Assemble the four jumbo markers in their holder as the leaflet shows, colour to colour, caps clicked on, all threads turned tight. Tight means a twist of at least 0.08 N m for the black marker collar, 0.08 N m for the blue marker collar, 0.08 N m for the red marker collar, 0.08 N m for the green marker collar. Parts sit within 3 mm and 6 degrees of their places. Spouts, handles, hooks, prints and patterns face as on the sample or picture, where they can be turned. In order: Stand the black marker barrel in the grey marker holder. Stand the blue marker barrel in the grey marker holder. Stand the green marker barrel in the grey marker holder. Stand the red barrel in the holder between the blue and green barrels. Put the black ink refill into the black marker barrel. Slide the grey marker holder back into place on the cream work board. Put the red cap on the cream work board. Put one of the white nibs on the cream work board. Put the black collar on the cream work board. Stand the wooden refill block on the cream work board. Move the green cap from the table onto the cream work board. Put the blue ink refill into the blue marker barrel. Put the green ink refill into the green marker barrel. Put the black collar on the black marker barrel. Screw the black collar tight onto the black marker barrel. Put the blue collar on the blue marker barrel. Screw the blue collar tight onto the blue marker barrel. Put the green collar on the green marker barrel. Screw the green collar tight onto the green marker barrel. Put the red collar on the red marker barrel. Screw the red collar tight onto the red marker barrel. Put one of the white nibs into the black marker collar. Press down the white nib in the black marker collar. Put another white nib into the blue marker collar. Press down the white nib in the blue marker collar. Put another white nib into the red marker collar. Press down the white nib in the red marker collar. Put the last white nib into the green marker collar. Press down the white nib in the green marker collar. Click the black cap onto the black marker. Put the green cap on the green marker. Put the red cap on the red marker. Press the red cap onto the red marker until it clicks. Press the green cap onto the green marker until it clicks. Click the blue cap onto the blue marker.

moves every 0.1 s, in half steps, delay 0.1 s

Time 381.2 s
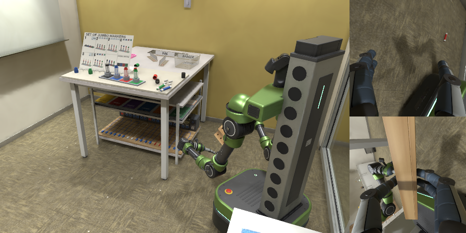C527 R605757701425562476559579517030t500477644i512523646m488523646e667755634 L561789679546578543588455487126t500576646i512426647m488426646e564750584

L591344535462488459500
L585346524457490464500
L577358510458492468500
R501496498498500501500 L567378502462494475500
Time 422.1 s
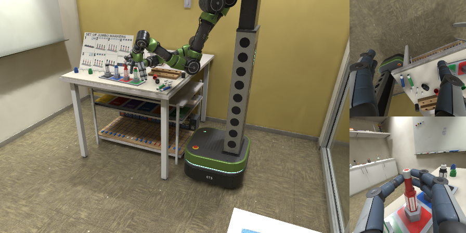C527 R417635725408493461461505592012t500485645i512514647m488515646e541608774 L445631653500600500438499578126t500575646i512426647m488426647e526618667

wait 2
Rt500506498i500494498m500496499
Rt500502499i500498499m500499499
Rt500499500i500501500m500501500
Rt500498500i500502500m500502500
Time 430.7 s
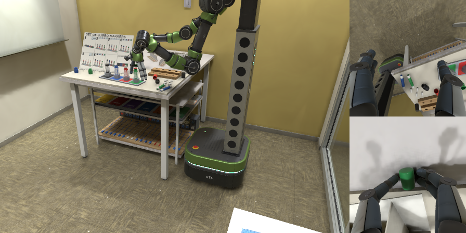C527 R422665823494600503591507459036t500473645i512526647m488526647e524592796 L445631653500600500438499578126t500575646i512426647m488426647e526618667

Rt500505500i500494500m500495500
Rt500505500i500494500m500495500
Rt500505500i500494500m500495500
Rt500501500i500498500m500499500
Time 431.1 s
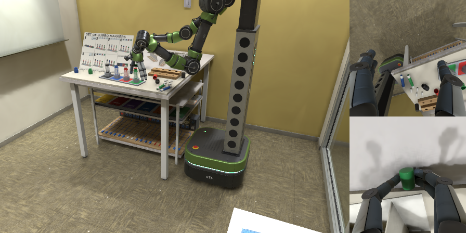C527 R422665823494600503591507459027t500477646i512520648m488522647e524592796 L445631653500600500438499578126t500575646i512426647m488426647e526618667

Rt500504498i500496498m500496498
Rt500509497i500493497m500493498
R504496501t500511496i500491496m500492497
R502480501i500491497
R503466497499500502500m500492498
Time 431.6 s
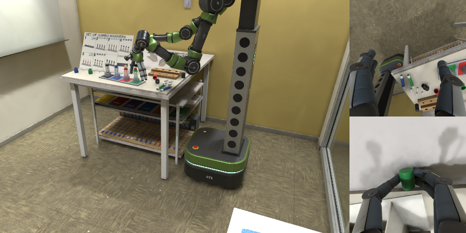C527 R422665823494600503591507459025t500478645i512519646m488521646e524592796 L445631653500600500438500578126t500575646i512426647m488426647e526618667

R509462481500500508500t500510497
R518470460503502518500
R533474431504502528500
R543468409503504534500
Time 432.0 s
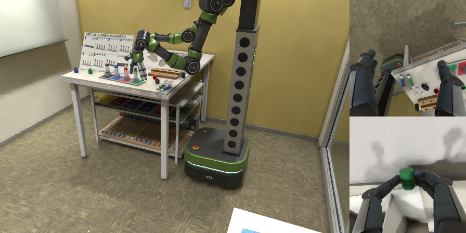C527 R423659819488599504590512459025t500478645i512520646m488521647e529597794 L445631653500600500438500578126t500575646i512426647m488426647e526618667

R556462393499504535500
R562458387498504530500
R564460385495504518500
R563464383493504504500
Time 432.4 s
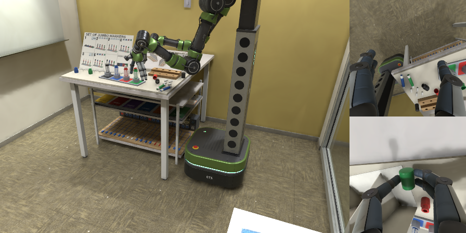C527 R431653802470595505586529457025t500478645i512520646m488521647e546611786 L445631653500600500438499578126t500575646i512426647m488426647e526618667

R559472382492504488500
R556482379495504474500
R547490375498504463500
R535498372501504460500
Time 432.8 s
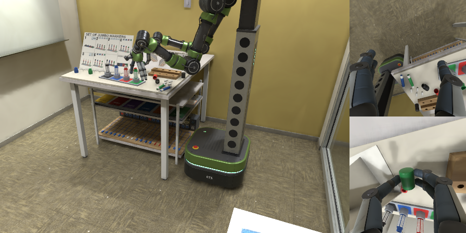C527 R440649782476597502586522454025t500478645i512520646m488521647e553615779 L445631653500600500438500578126t500575646i512426647m488426647e526618667

R524506369503502464500
R513512368503502472500
R507520374
R503524383501500496500
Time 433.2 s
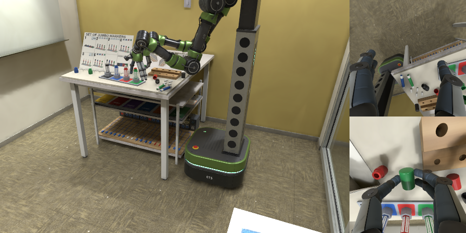C527 R443651760495600504588506453025t500478645i512519646m488521647e546610771 L445631653500600500438500578126t500575646i512426647m488426647e526618667

R502526408499500502500
R500524432498500507500
R500516463
hold
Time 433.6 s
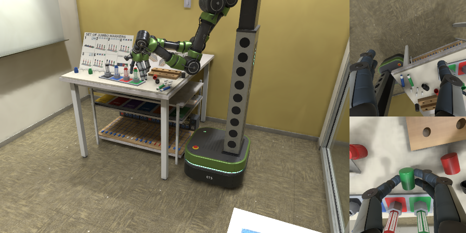C527 R443655745495600504588506453025t500478645i512519646m488521647e543607764 L445631653500600500438499578126t500575646i512426647m488426647e526618667

hold
hold
hold
R502510499
R502522501
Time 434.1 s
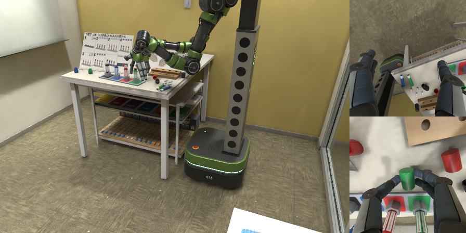C527 R443656744494600503588507453025t500478645i512519646m488521647e543607763 L445631653500600500438499578126t500575646i512426647m488426647e526618667

R502530501
R502528501
R502518501
hold
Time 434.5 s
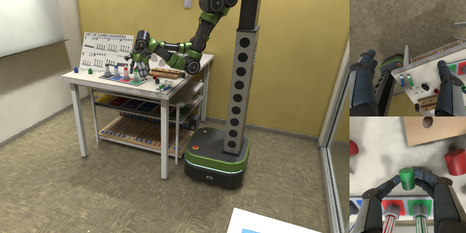C527 R443660744494600503588507453025t500478645i512519646m488521647e543607763 L445631653500600500438499578126t500575646i512426647m488426647e526618667

hold
hold
Rt500507498i500493498m500494498 Lt500496500i500505500m500504500
Rt500503499i500498499m500498499 Lt500488500i500512500m500512500
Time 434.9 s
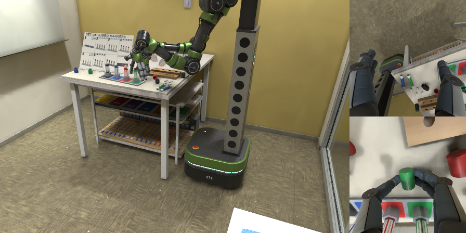C527 R443661744494600503588507453025t500478645i512519646m488521647e543607763 L445631653500600500438499578126t500575646i512426647m488426647e526618667

Rt500499500i500501500m500501500
Rt500498500i500502500m500502500 Lt500489499i500509499m500510499
Rt500497500i500503500m500503500 Lt500490499i500509499m500510499
Rt500496500i500504500m500504500 Lt500489500i500510500m500511500
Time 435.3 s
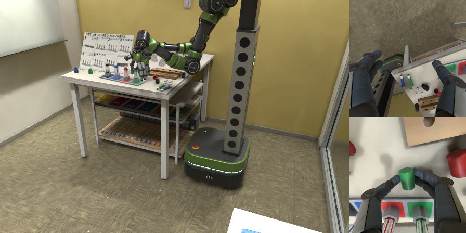C527 R443661744494600503588507453029t500476645i512521647m488522647e543607763 L445631653500600500438499578105t500561646i512439647m488440647e526618667

Rt500493500i500507500m500506500 Lt500488500i500511500m500512500
Rt500495500 Lt500487500i500511500m500512500
Lt500488500i500511500m500512500
Rm500502500 Lt500488500i500511500m500512500
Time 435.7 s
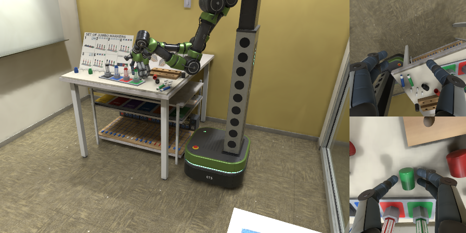C527 R443661744494600503588507453040t500470645i512527647m488528647e543607763 L445631653500600500438499578078t500547645i512452647m488453647e526618667

Ri500501500 Lt500488500i500511500m500512500
Lt500488500i500512500m500512500
Lt500494500i500512500m500510500
Lt500495500i500505500m500505500
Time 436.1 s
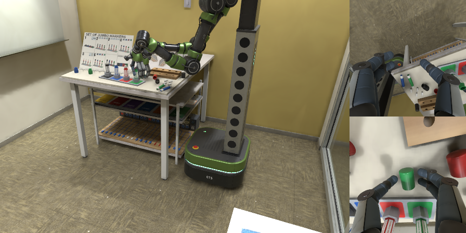C527 R443661744494600503588507453042t500470645i512529647m488529647e543607763 L445631653500600500438499578051t500534646i512464647m488467647e526618667

Lt500496500i500506500m500504500
Lt500495499i500503499m500503499
Lt500488497i500509498m500509498
Lt500499500i500502500m500501500
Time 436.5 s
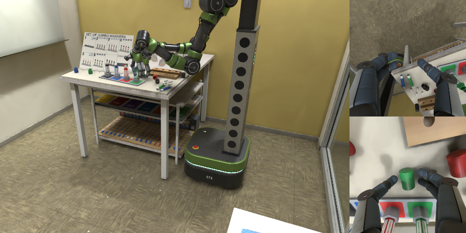C527 R443661744494600503588507453042t500470645i512529647m488529647e543607763 L445631653500600500438499578040t500529645i512471647m488472646e526618667

Lt500502501
hold
R502496501
R502482501
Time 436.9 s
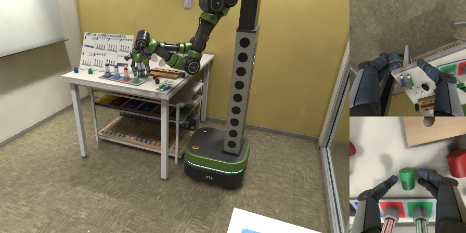C527 R443661744494600503588507453042t500470645i512529647m488529647e543607763 L445631653500600500438499578039t500528646i512473647m488473647e526618667

R502466501
R502448501
R505434503500502500500
R512416515499508498500
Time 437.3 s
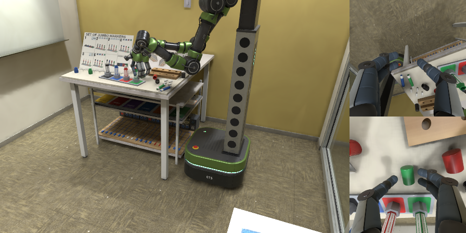C527 R443656744494600503588507453042t500470645i512529647m488529647e543607763 L445631653500600500438499578039t500529646i512473647m488473647e526618667

R526406532499516498500
R543408559498524499500
R559420579498526499500
R570436595499526496500
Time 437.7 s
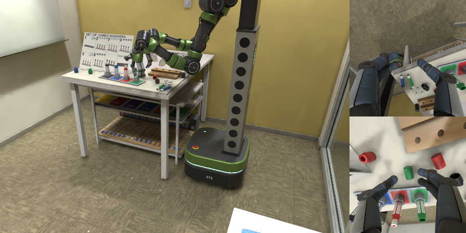C527 R447641750495600503583506445042t500470645i512529647m488529647e544608764 L445631653500600500438499578039t500529646i512473647m488473647e526618667

R576450604499526496500
R580460609499524496500
R580468611499524496500
R583476612499522496500
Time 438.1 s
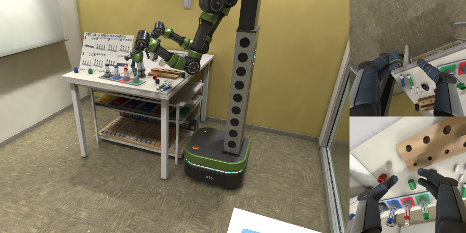C527 R459633766496600502575504434042t500470645i512529647m488529647e550612771 L445631653500600500438499578039t500529646i512473647m488473647e526618667

R583480614499522496500
R585484613499522498500
R583486614499522498500
R583490612499522498500
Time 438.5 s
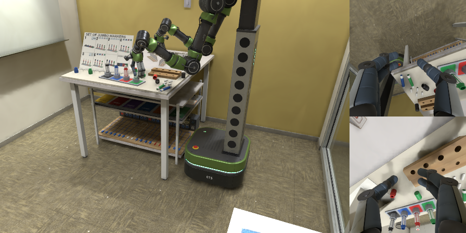C527 R473630784498600501566503425042t500470645i512529647m488529647e559617777 L445631653500600500438499578039t500529646i512473647m488473647e526618667

R583492612499520498500
R583494612499520498500
R583496612499520498500
R582498608499520498500
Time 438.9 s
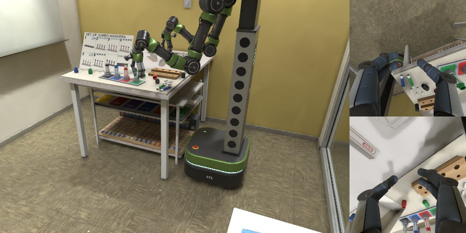C527 R486629802498600501557501418042t500470645i512529647m488529647e568620782 L445631653500600500438499578039t500529646i512473647m488473647e526618667

R576498602499520498500
R565498584499516498500
R549498565499514498500
R531500539
